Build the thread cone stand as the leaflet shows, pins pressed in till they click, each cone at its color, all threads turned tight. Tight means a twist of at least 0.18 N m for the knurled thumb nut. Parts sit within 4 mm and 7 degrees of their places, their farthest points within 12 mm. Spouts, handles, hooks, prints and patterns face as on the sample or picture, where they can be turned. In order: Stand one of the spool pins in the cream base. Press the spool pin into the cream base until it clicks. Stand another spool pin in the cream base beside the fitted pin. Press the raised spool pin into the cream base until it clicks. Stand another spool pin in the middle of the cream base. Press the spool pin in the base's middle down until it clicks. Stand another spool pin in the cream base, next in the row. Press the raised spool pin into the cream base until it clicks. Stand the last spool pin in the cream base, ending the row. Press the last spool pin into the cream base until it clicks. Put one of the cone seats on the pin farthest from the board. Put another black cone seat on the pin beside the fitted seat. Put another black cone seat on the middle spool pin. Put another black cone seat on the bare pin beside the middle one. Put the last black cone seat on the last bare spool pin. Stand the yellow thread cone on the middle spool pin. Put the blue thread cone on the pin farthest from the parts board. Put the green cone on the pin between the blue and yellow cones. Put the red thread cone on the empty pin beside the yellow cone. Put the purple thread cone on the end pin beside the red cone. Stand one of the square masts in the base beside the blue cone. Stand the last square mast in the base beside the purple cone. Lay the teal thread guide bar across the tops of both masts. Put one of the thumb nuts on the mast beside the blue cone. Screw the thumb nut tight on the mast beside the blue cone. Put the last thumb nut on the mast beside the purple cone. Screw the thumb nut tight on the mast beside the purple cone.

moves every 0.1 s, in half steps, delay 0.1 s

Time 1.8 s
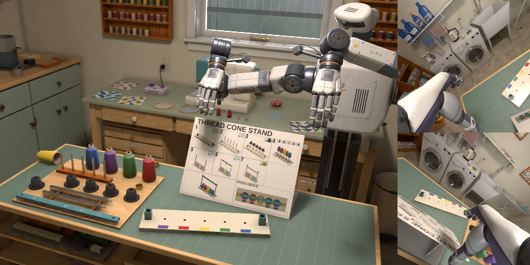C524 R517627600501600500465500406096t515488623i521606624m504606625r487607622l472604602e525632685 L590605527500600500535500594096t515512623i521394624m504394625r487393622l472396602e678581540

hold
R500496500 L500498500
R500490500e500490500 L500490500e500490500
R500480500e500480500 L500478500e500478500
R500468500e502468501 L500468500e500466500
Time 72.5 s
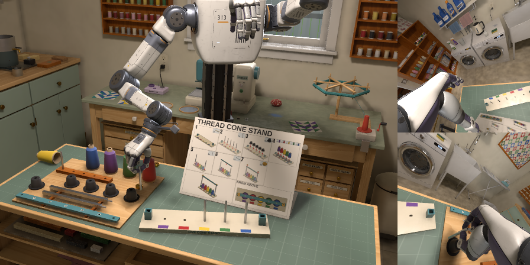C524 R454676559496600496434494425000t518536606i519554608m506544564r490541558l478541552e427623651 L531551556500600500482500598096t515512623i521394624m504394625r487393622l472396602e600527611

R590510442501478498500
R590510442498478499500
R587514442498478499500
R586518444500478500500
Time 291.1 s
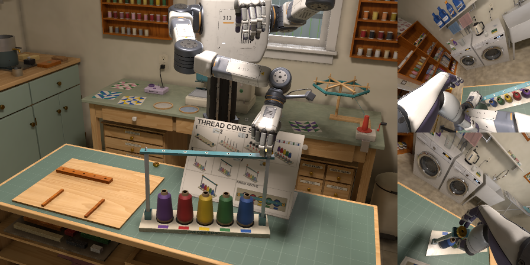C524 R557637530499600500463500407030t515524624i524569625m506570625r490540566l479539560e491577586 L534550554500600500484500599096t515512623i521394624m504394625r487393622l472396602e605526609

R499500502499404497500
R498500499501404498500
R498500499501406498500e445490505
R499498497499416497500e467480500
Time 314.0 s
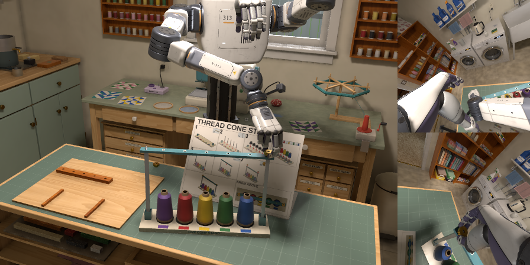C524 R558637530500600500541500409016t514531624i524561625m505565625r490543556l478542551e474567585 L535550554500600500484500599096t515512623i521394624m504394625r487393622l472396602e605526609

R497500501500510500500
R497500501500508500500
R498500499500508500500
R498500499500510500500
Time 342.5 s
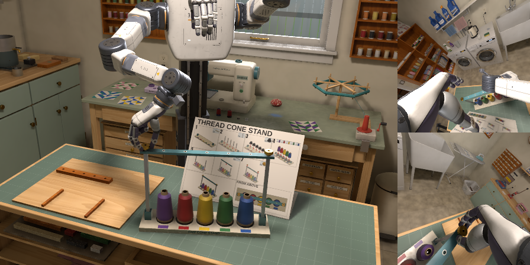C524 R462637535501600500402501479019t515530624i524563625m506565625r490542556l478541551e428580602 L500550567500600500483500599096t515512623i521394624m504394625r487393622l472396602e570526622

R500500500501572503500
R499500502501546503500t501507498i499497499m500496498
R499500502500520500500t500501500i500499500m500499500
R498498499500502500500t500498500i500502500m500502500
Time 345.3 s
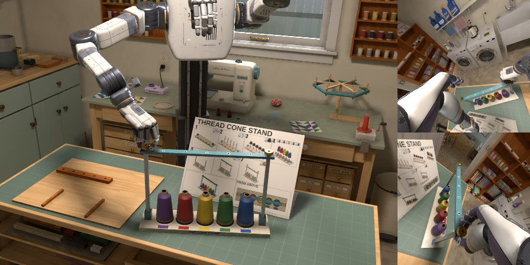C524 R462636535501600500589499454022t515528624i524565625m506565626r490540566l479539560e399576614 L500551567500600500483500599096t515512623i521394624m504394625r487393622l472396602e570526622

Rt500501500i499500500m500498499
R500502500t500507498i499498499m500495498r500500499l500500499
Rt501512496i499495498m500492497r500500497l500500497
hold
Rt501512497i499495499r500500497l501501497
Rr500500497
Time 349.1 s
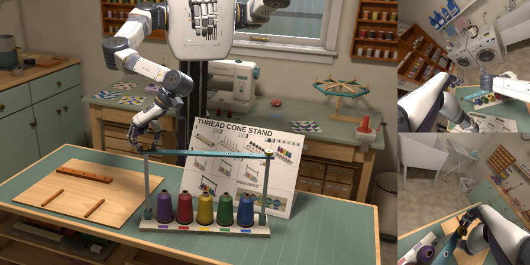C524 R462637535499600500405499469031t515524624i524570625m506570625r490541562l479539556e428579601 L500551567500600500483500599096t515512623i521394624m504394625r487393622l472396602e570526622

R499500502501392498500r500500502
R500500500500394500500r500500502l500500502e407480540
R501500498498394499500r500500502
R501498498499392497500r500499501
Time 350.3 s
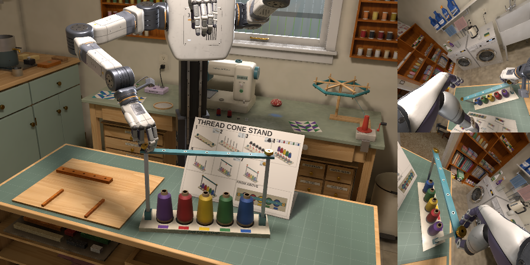C524 R461637535499600501571501430031t515524624i523570625m506570625r490540566l478539559e396571615 L500550567500600500483500599096t515512623i521394624m504394625r487393622l472396602e570526622

R503498499498424499500e545550482
R500500500500412500500
R500504500502402501500
R502500497500416500500
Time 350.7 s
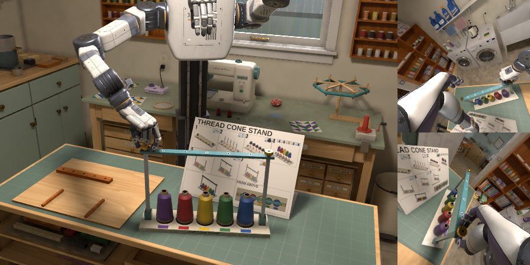C524 R461637535500600500598500481031t515524624i523570625m506570625r490540566l478539559e406579611 L500550567500600500483500599096t515512623i521394624m504394625r487393622l472396602e570526622

R503500499500438500500t500505500i500495500m500494500
R500498500499468502500t500501500i500499500m501500500
Rt501506499i500498500m500497499r500500499l501500499
R496498500499502502500t501513497i500495499m500495498r500500497l501500497
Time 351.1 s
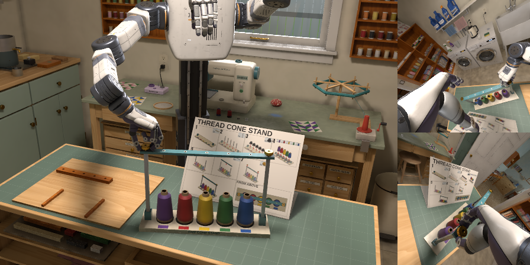C524 R462637535501600500596499527026t515526624i523567625m506567625r490540566l478539559e423578603 L501551566500600500483500599096t515512623i521394624m504394625r487393622l472396602e570526622

R497500501500510500500t501516496i499492498m500492498
R498500499500530500500m500493498r500500497l501500497
R500500500500554500500t501513496i499493498m500492497r500500497
R499500502500578500500r500500497l500501498
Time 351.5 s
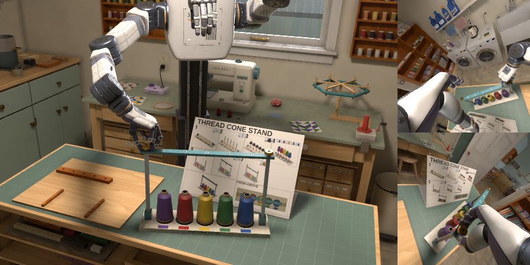C524 R461637535500600500598500517019t515531623i523565625m506566625r490540563l479539556e418579604 L500550567500600500483500599096t515512623i521394624m504394625r487393622l472396602e570526622

R499500502500592500500r500500497l500500498e408500550
R499500502498588499500i499494499r500500497l500500498
R501500503498578499500
R502500501500574500500t503513496r500501498l500501498
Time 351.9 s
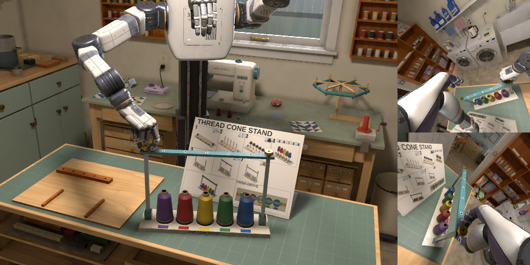C524 R461637535499600500591501458019t515531623i523565625m507566624r490540559l479540553e401579614 L500550567500600500483500599096t515512623i521394624m504394625r487393622l472396602e570526622

R503500499500574500500
R503500499500574500500
R500500500501576498500r499501499l500501499
R500500500501582498500t502511497i499496499m499493498
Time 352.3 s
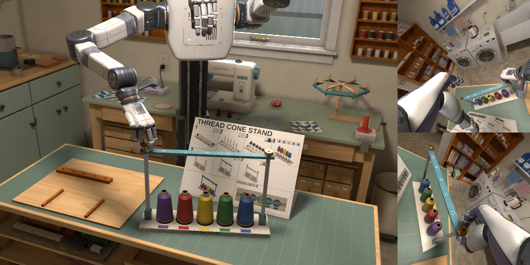C524 R462637535499600500556501417019t515531623i523565625m507566624r491541557l479541552e395576617 L500551567500600500483500599096t515512623i521394624m504394625r487393622l472396602e570526622

R501500498500588500500t502509498m499494499r500501499
R501500498499594502500r500502499
R499500497499602502500t502511497m500494498
R499500497500608500500t501514496i500494498m500493497e574516460
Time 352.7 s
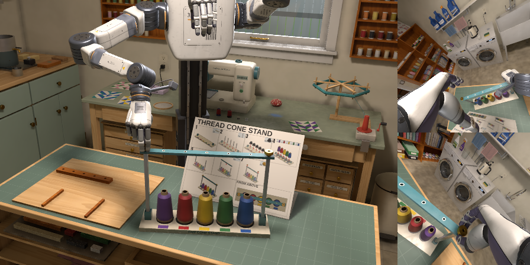C524 R462637536500600500496500400019t516530624i523565625m506565625r490542556l478541551e400579615 L500550567500600500483500599096t515512623i521394624m504394625r487393622l472396602e570526622

R499500497500610500500
R499500497500610500500t501516495i499493498m500492497
R500500500500610500500e602512464
R499500502502608501500
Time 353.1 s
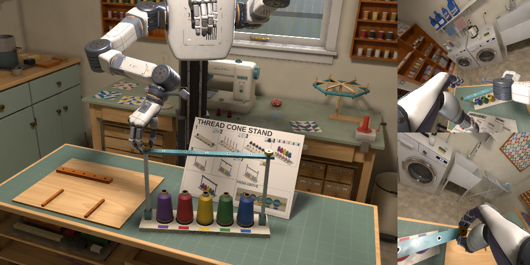C524 R462637535501600500425500434019t516531624i524564625m506565625r490543556l478542551e417583606 L500550567500600500483500599096t515512623i521394624m504394625r487393622l472396602e570526622

R498500499502608501500t502513496i499495499m499493498
R498500499502596501500t501511497i500497499m499494498
R499500502501574503500
R499500502499546502500t501505499i500498500m500497499
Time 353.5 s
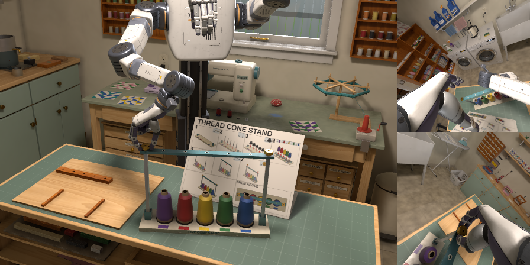C524 R462637535501600500400501505019t515531624i524564625m506565625r490543556l478541551e439584601 L500550567500600500483500599096t515512623i521394624m504394625r487393622l472396602e570526622

Rt501500500i499500500m501500500
R497500501500502500500t500498500i499502500m500502500
Rt500496500i500503500m500503500
Ri500503500m500503500
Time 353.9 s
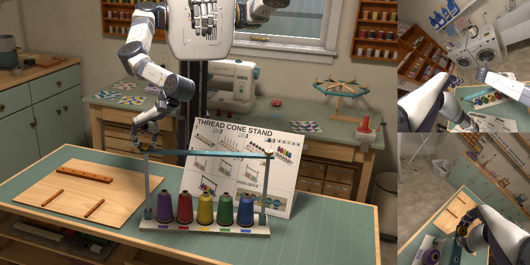C524 R462637535500600500403500525022t515529624i523565625m506566625r490543556l478541551e446583600 L500550567500600500483500599096t515512623i521394624m504394625r487393622l472396602e570526622

Ri500501500
Rt500499500i500501500r500499502l500499501
Rt500499500r500497503l501498505
Rt500498500i500501500r500498506l500499504
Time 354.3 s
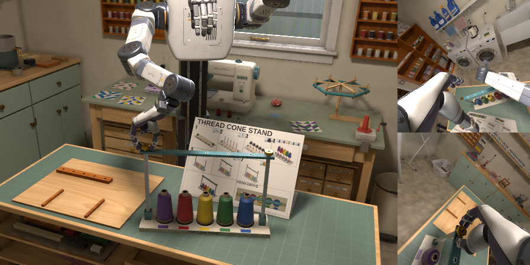C524 R462637535500600500403500525028t515526624i523568625m506569625r490543556l478541551e446583600 L500551567500600500483500599096t515512623i521394624m504394625r487393622l472396602e570526622

R500500500500498500500i500501500m500501500r500499504l500499503
R500500500500478500500l500499504
R500500500500454500500r500500502l501499504e445504505
R499500502500426500500r500500502
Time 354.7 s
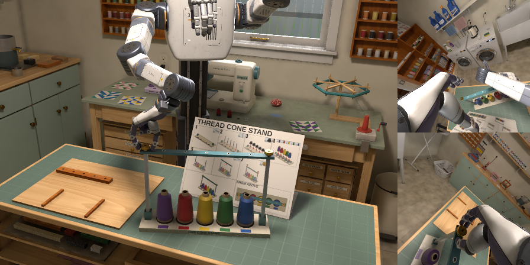C524 R462637535500600500402500519030t515524624i523569625m506570625r490540562l478539556e444584600 L500550567500600500483500599096t515512623i521394624m504394625r487393622l472396602e570526622

R497500501500408500500r500500502
R498500503500398500500r500500502l500500501
R498500503501396498500r500500502e400488526
R501500503501396498500r500500502
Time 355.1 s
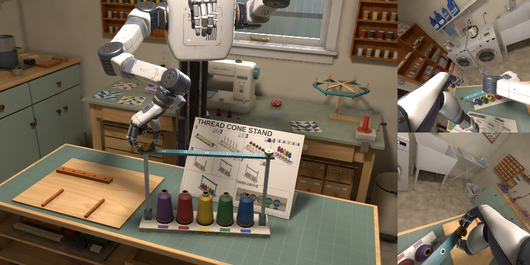C524 R461637535499600500410499456030t515524624i523569625m506570625r490540564l479539559e424584604 L500550567500600500483500599096t515512623i521394624m504394625r487393622l472396602e570526622

R502500501500396500500
R500500500500396500500e415480540
R499500502501396498500
R497498501499400497500
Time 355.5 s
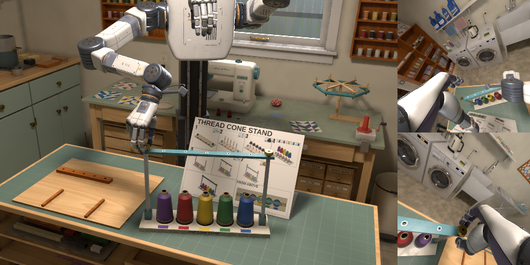C524 R461637536499600500467500406030t515524624i523569625m506570625r490540566l478539560e405581611 L500550567500600500483500599096t515512623i521394624m504394625r487393622l472396602e570526622

R498500499499404497500e452472526
R499498497501414498500
R500496496501422498500
R500498496499428497500
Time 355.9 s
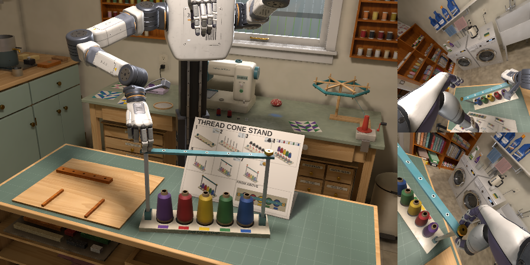C524 R461637536499600501536501407031t515524624i523569625m506570625r490540566l478539560e395575617 L500550567500600500483500599096t515512623i521394624m504394625r487393622l472396602e570526622

R498498496498436499500
R498500499498442499500
R500500500498458499500t500509500i500491500m500495500
hold
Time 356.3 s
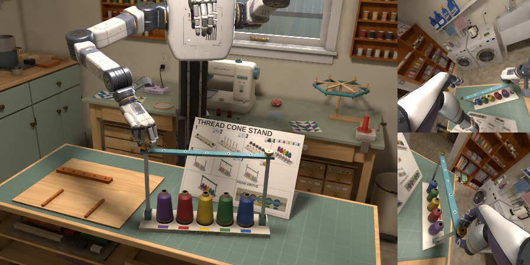C524 R461637536500600500575500434031t515524624i523569625m506570625r490540566l478539560e396576617 L500550567500600500483500599096t515512623i521394624m504394625r487393622l472396602e570526622

R500500500502498501500t500503500i500501500m500495500
R500500500502504501500t500498500m500495500
R500502500500518500500t500502499i499496499m500499499
R498500499500542500500t501509498i499492499m500498499r500500498l501501499e487482506
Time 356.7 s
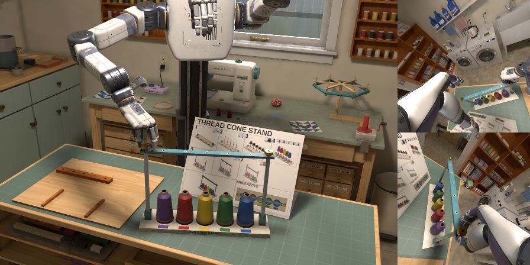C524 R461637536500600500580500440023t515528624i524567625m506565626r490540566l478539560e397577616 L500550567500600500483500599096t515512623i521394624m504394625r487393622l472396602e570526622

R499500502500560500500r500500497l501500497
R502500501500570500500t501509498i500494499m500497499r500500497l501500497e494500506
R502500501500574500500t502510497i499492498m500496498r500500497l501500497
R501500498500582500500t503512497i499491498m500495498r500500497
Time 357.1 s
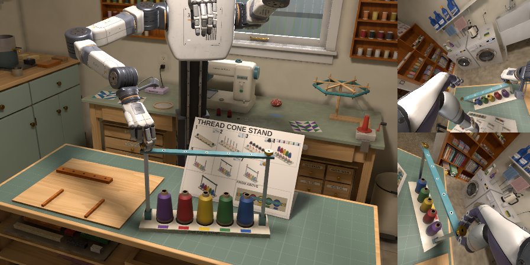C524 R461637536500600500551501414019t514530624i524565626m506564625r490540563l479539557e394575617 L500550567500600500483500599096t515512623i521394624m504394625r487393622l472396602e570526622

R501500498500590500500t504514496i498491497m499495498r500500497l500500498
R502500497500598500500t504516495i498490497m499494498r500500497l500500498e545514472
R502500497500602500500l500500498
R502500497499604502500r500501497l500501498
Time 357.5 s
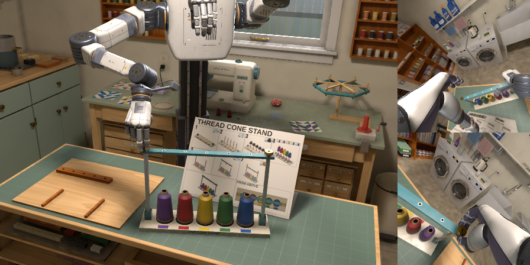C524 R461637536500600501488501401018t513531624i524564626m506563624r490540560l479539554e400578614 L500551567500600500483500599096t515512623i521394624m504394625r487393622l472396602e570526622

R503500499499606502500t505515495l500501498e588516460
R503500499502606501500
R501500498502604501500i498489497m500495498r499501499l500501499
R501500498502606501500e607508471
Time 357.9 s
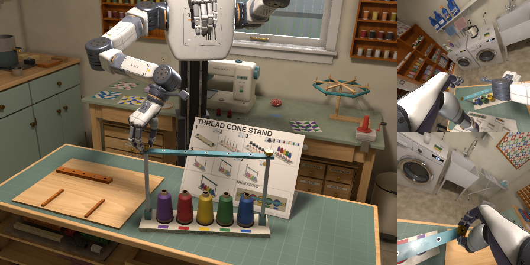C524 R461637535500600499422500438017t514531624i524564626m506563624r490541557l479540552e418582606 L500550567500600500483500599096t515512623i521394624m504394625r487393622l472396602e570526622

R501500498500606500500
R502500501500594500500t504514496i498490497m500497499r500502499l500501499
R502500501503572499500t504510497i499492497m500498499
R500500500502544501500t502505499i499496499m500499500r500501500
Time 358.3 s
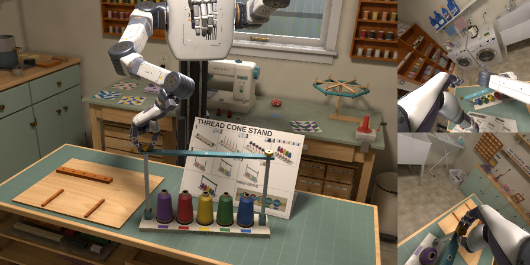C524 R462637535500600499400500508018t514531624i524564626m506563624r490542556l478541551e440583601 L500551567500600500483500599096t515512623i521394624m504394625r487393622l472396602e570526622

Rt500501500i499500500m500499500r500499500l500499501
Rt500498500i500502500m500502500
R497500501498496499500t500496500i500504500m500504500r500499500
R499500502500482500500t500496500i500504500m500505500
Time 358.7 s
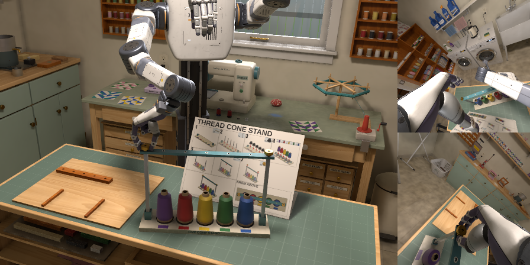C524 R462637535499600500404499527021t514529624i524566626m506564625r490542556l478541551e447582600 L500550567500600500483500599096t515512623i521394624m504394625r487393622l472396602e570526622

R500500500500458500500m500503500
R500500500500434500500i500502500m500502500r500498502l501499502e425502509
R497500501500412500500t501499500r500499506l501499503
R499500502501400498500t501499500r500499506
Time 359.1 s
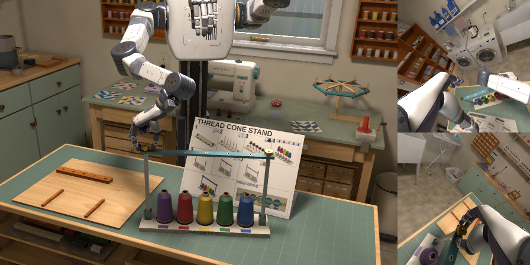C524 R462637535499600500400499498029t514525624i524570626m506568625r490541557l478540552e437583601 L500550567500600500483500599096t515512623i521394624m504394625r487393622l472396602e570526622

R499500502501396498500i500500499m500501500l501499505
R499500502500396500500r500500502e403484528
R499500502500396500500r500500502l500500504
R502500501501396498500r500500502l500500502
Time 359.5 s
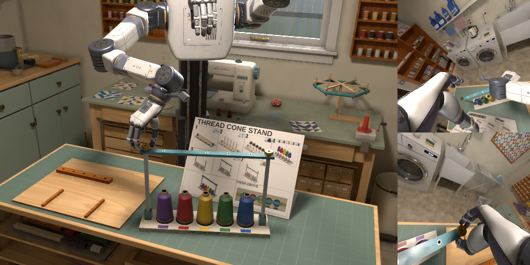C524 R461637535499600500429500430030t515525624i524570625m506570625r490540563l479539557e416581606 L500551567500600500483500599096t515512623i521394624m504394625r487393622l472396602e570526622

R500500500501396498500r500500502e422482540
R500498500499400497500
R498498499499406497500r500500501e451476528
R499500497499412497500
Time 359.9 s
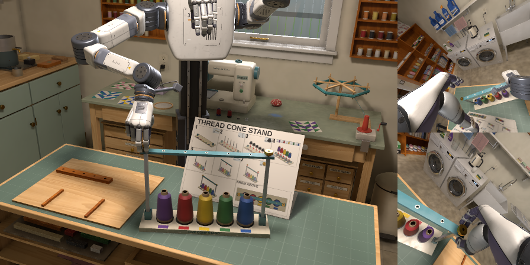C524 R462637536499600501498501400030t515525624i524570625m506570625r490540565l479539559e399578614 L500550567500600500483500599096t515512623i521394624m504394625r487393622l472396602e570526622

R500498496499420497500e484480506
R500498496498428499500
R499498494498434499500
R499498497500438500500
